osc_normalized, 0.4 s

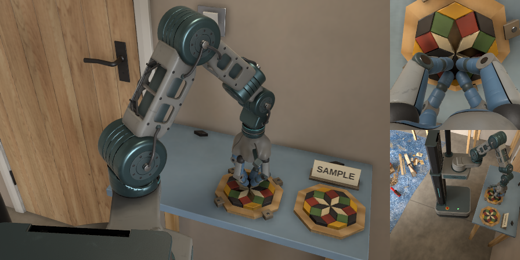R 442 -240 839, 0 0 -100, 63 77 0, 14, tips 0 -17 157, 16 0 157, 0 16 157, -16 0 157. Base. Camera -432 -164 1626, 81 7 -58, 8 -100 -1

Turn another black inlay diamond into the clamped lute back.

[0.027, 0.027, 0.119, 0.006, 0.007, 0.014, 0.58, 0.000, -0.077, -0.001, 0.078, 0.000, -0.001, 0.000, 0.073, -0.001, -0.076, 0.000, 0.000, 0.000, 0.000, 0.000]
